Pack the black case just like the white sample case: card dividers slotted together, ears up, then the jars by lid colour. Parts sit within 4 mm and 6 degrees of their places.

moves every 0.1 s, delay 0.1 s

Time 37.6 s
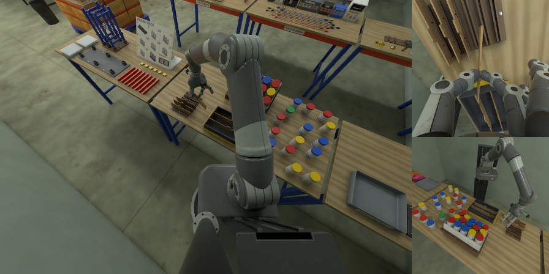C564 R487679419502600500581498559000t500488675i530601674m500508678r470598675e524559342

R537500472499518498500i500494503
R536500472499518498500
R537500473499517498500
R538500472499517498500
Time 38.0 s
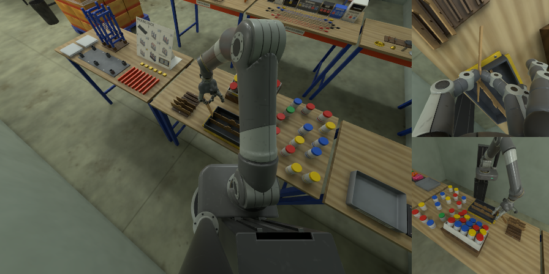C564 R504679406504600500594497535000t500488675i530596676m500508678r470595676e529548334

R537500471499517499500
R536499472498517499500e514486485
R536499472498517499500
R538500473499517498500
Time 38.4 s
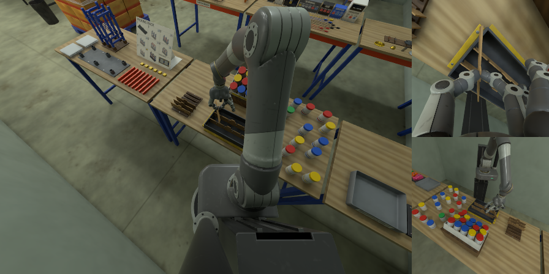C564 R521679393505600497600495508000t500488675i530595676m500508678r470595676e535541326

R538500472499516498500
R537500471499515499500
R539501470498515499500
R541501469498514499500
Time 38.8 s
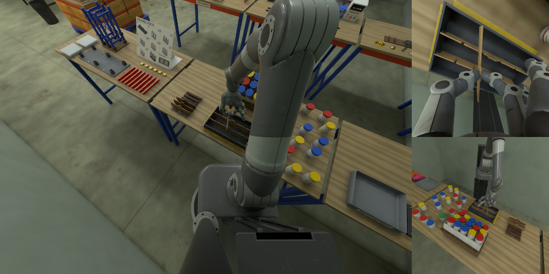C564 R538679380506600495598494483000t500488675i530595676m500508678r470595676e539535319

R539503471499514499500
R535504474499516499500
R526505480498515499500
R517506487498513499500
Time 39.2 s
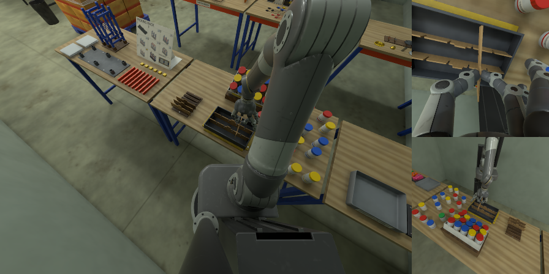C564 R555680367505600492592492460000t500488675i530595676m500508678r470595676e544532314

R510505492499509499500
R505504496500505499500
R502503499
R501503500
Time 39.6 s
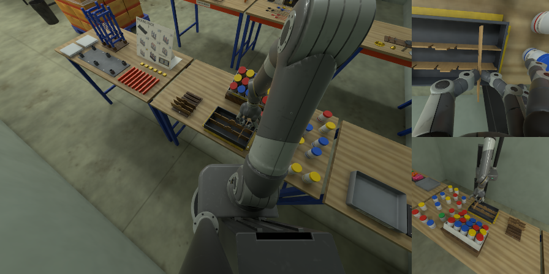C564 R560683363504599490585491447000t500488675i530595676m500508678r470595676e545533315

hold
hold
hold
R500501501500500501500
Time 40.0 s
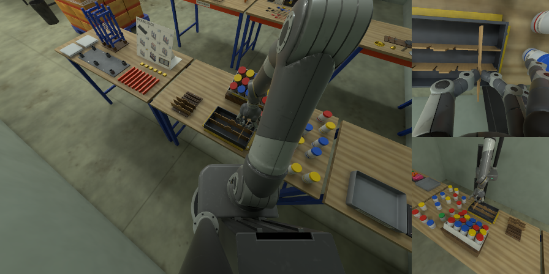C564 R561683363505599490585491447000t500488675i530595676m500508678r470595676e545533315

R501504502
R503506502499500501500
R502508502
R502508503e506505507
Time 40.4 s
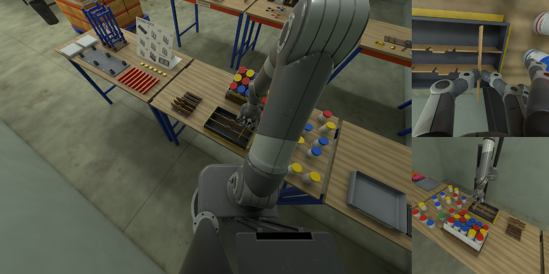C564 R561685364503599489585492447000t500488675i530595676m500508678r470595676e546534317

R501508503501500500500
R501508501
R499507499502500499500
R498508497504500497500
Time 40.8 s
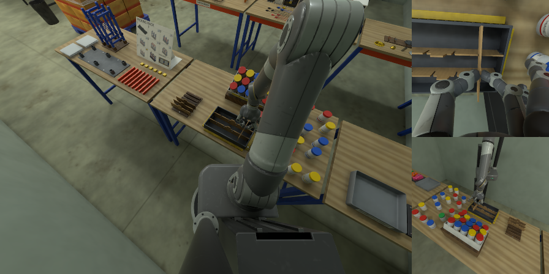C564 R562689365503599490585492447000t500488675i530595676m500508678r470595676e548537320

R498509496505500497500
R499511498503500498500
R500513499
R500512500
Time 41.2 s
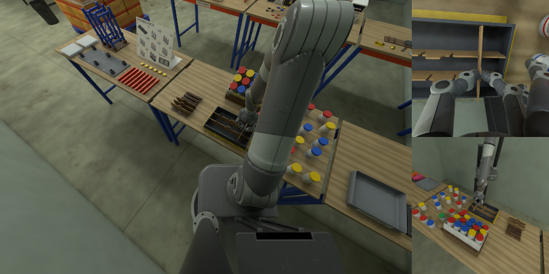C564 R561694364507600495584492447000t500488675i530595676m500508678r470595676e546537321

R500509500
R500506500
R500503500
R500501500
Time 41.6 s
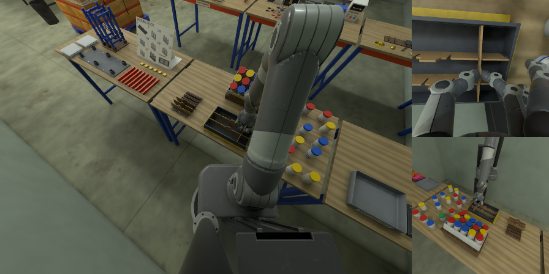C564 R561698364507600495584492447000t500488675i530595676m500508678r470595676e546540325

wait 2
R500501500t500509496m500485493
Rt500499500m500499500
Rt500498500m500501500
R500500500t500497500m500502500
R500494500t500497500m500503500
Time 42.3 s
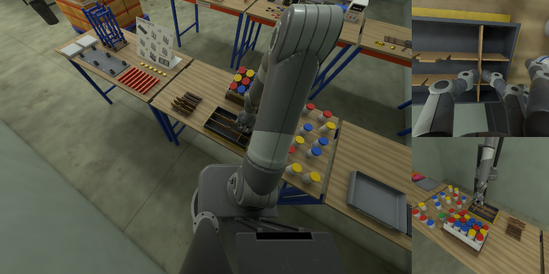C564 R561698364507600495584492447001t500486675i530595676m500510678r470595676e546540325

R499487501t500495500i500508496m500506500r500508496
R493482504500496500500i500517491r500519490
R486482509500491501500t500498501i500519489r500520488
R474486517500487501500i500515490r500516489
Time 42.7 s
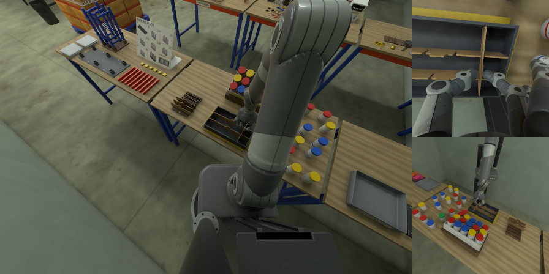C564 R559692365507600496587492451011t500482675i530607670m500516678r470608670e545537321

R464491523500484501500i500510492r500511492
R459496526500483501500i500510492r500509493
R458498527500483501500e490507510
R459499527501483501500r500503497e491508511
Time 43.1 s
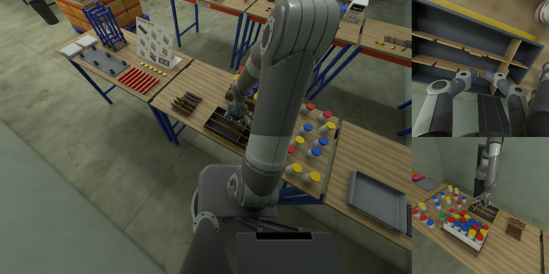C564 R543688375506600497596493473012t500482676i530622660m500517678r470623659e540537321

R460500526501483501500
R460500525500483501500i500501499r500501499
R460500526500482502500r500504496
R460500526500482502500
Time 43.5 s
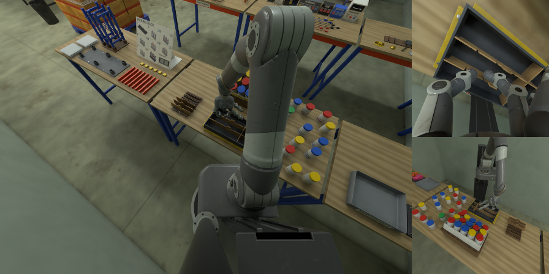C564 R525688387506600499600494500012t500482676i530624657m500517678r470622660e535541327

R461499526501482501500r500504497
R460499526501482501500
R460500526500483502500r500502498
R460500526500482502500
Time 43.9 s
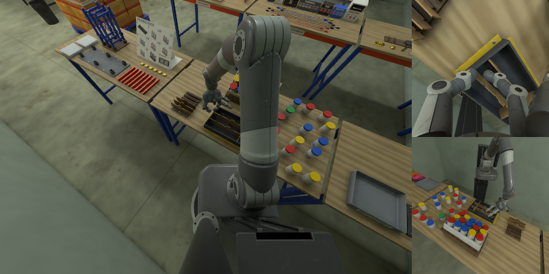C564 R506688399504600500596496528012t500482676i530625657m500517678r470625657e529547333

R461499526500482501500e491520516
R459499525500483501500
R460500526500483501500
R458500528500485501500
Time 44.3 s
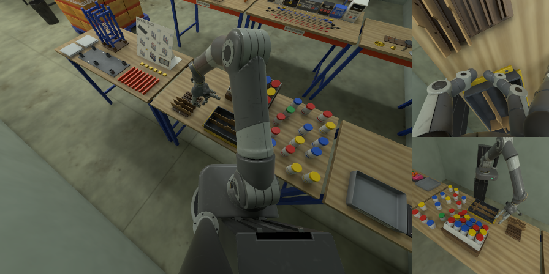C564 R488687410502600500585498553012t500482676i530625657m500517678r470625656e524556340

R456500529500486502500
R457502528500486501500
R460503526500485501500
R469504520501484501500
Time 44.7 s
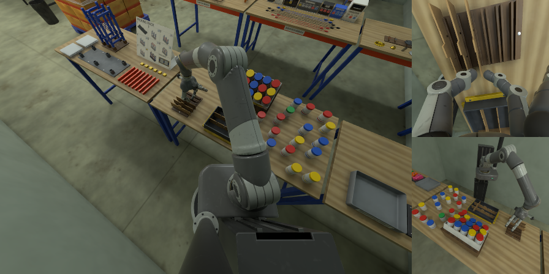C564 R469688423501600499570500572012t500482676i530625657m500517678r470625656e515571348

R479504514501486501500
R489503508500490501500
R495502504500494501500
R498502502501497501500
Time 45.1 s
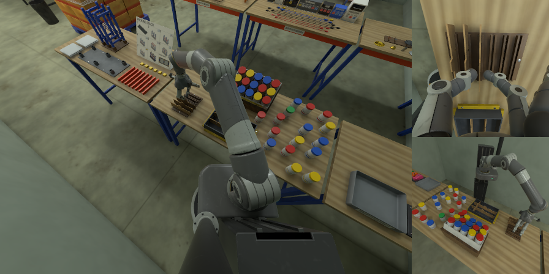C564 R461690428500600499555501583012t500482676i530625657m500517678r470625657e509582351

R499502501
R500501500500500500500
hold
hold
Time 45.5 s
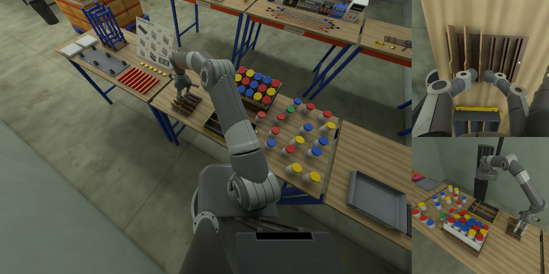C564 R460690429500600499554500584012t500482676i530625657m500517678r470625657e508583351

hold
R501503500
R501508500
R500511500
R500512500501500500500t500505500m500495500
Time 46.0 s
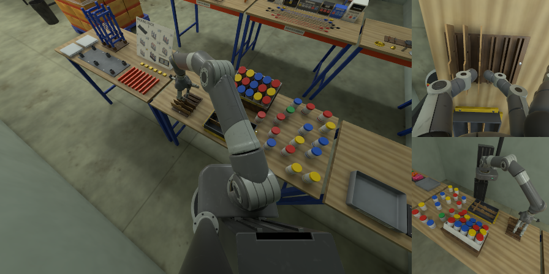C564 R460693429500600499554500584012t500482676i530625657m500517678r470625657e508584352

R500511500t500506500
R500508500t500506500m500494500
R500504501t500506500m500494500
Rt500501499m500498499
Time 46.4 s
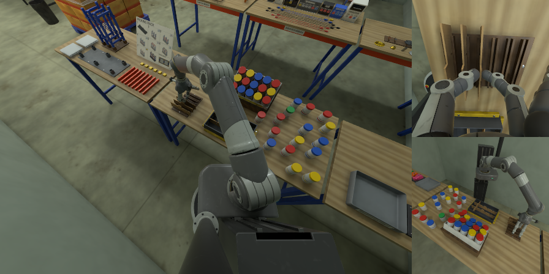C564 R460697429500600500554500584002t500487676i530625657m500512679r470625657e508587352

Rt500507497i500497502m500489495r500496503
Rt500514493i500494505m500479489r500493506
Rt500519491i500493506m500472485r500493506
Ri500492506r500492506
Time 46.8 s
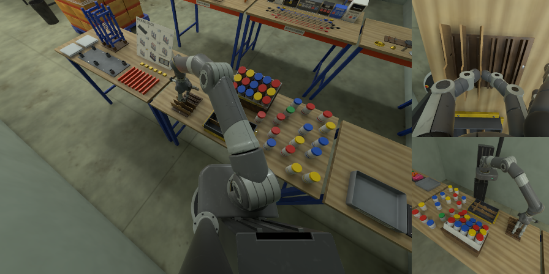C564 R460697429500600500554500584000t500489676i530621660m500510678r470620660e508587352

R501499499i500492506r500492506
R501494499i500492506r500492506
R502487499i500492505r500492505
R506477496i500492505r500492505
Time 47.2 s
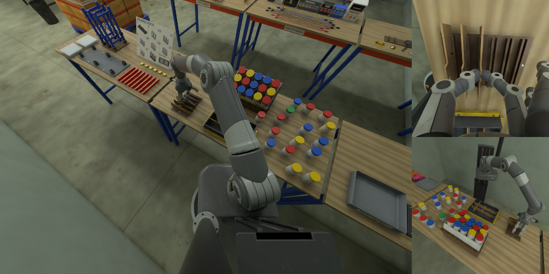C564 R460695429500600500554500584000t500489675i530612667m500510678r470611668e508586352

R511471492i500492505r500492505e514473493
R516473490500506500500i500492505r500492505
R519480487500513499500i500492504r500493504
R522485485499516499500
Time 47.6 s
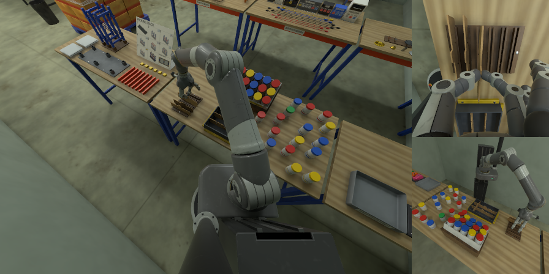C564 R466684425500600501559499581000t500489675i530602673m500510678r470601674e513575349

R526489482499517499500
R532492480500518499500i500497501r500498500
R535495478500517499500
R535497476499517498500r500498501
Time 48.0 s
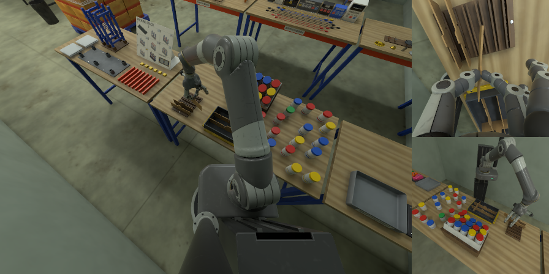C564 R479680417501600501579498562000t500489675i530596676m500510678r470597675e519562343

R534499477499517498500
R533500478499517499500
R534500478499517499500
R534499478499517498500
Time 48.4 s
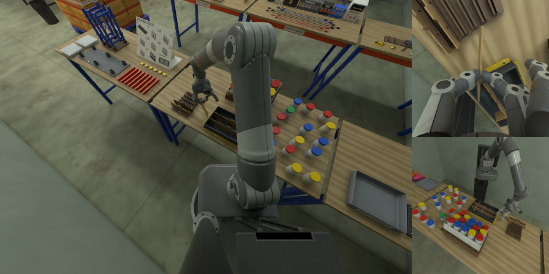C564 R494679407503600500592497539000t500489675i530595676m500510678r470596676e524551336

R534499478499518498500e512486488
R533500478499517499500
R534500478498517499500
R534500478498517498500
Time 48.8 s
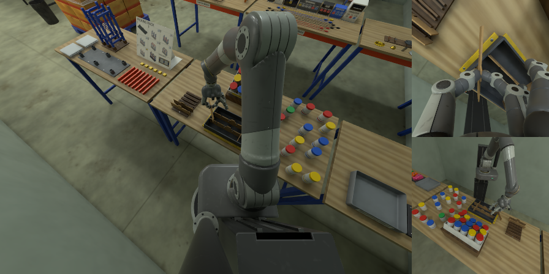C564 R509679397505600498599496512000t500489675i530595676m500510678r470596676e530544330

R533500478499517498500
R534500478499517499500
R534500478499517499500
R534500478499517499500
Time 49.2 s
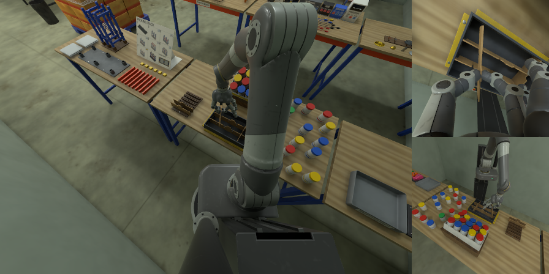C564 R525679387505600495599494485000t500489675i530595676m500510678r470596676e534539324

R533500478498517499500
R534501478498516499500
R535502478499515499500
R527504483499514499500
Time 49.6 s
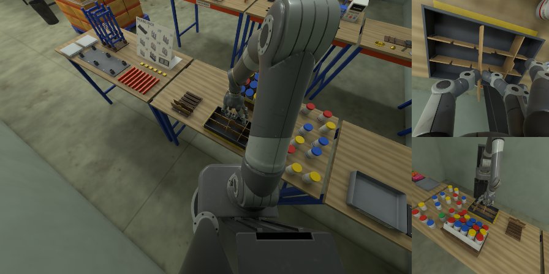C564 R540680377505600492592492460000t500489675i530595676m500510678r470596676e538535319

R518506488499511499500
R510507494499507500500
R505507497499503500500
R502505498
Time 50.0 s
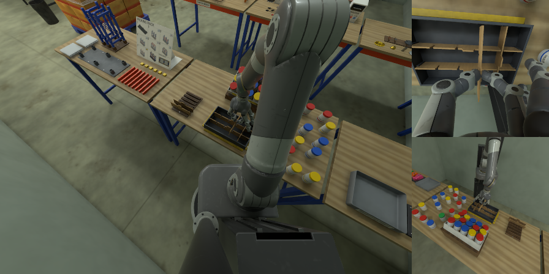C564 R548682372504599490585492447000t500489675i530595676m500510678r470596676e541535318

R500503500
hold
R500500500
hold
hold
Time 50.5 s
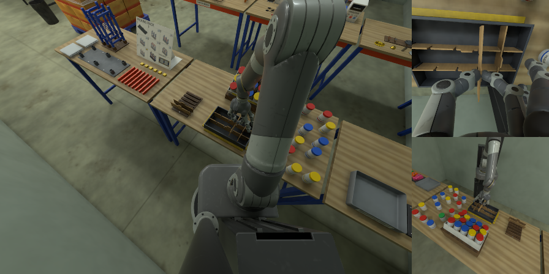C564 R548683372504599490585491448000t500489675i530595676m500510678r470596676e541536319

R500502501
R500504501
R501506502500501499500
R501507503
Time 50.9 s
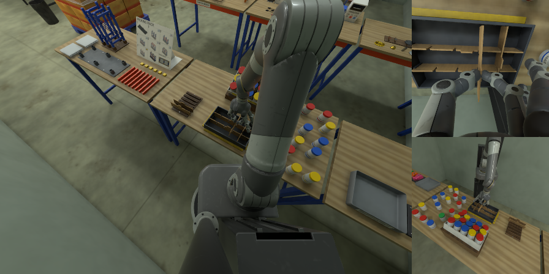C564 R548685372504599490585491447000t500489675i530595676m500510678r470596676e540536320

R501508503500500500500
R502509502
R501508501501500500500
R500507499502500499500e501501502
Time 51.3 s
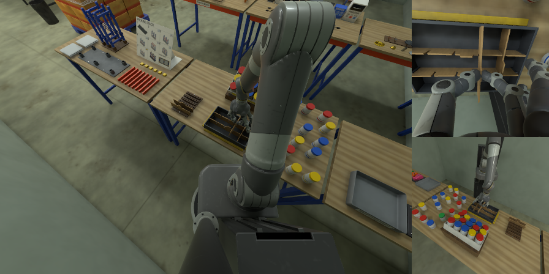C564 R548688373504599490584491447000t500489675i530595676m500510678r470596676e540539323

R499508497504500497500e497500500
R498510497505500497500
R498511498
R500513499501500499500
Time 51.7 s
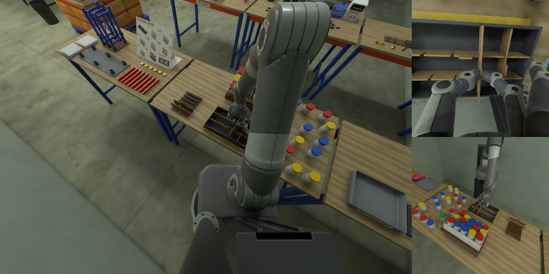C564 R548692372507600495584491447000t500489675i530595676m500510678r470596676e539539324

R501512500
R500509500
R499506500
R500503500
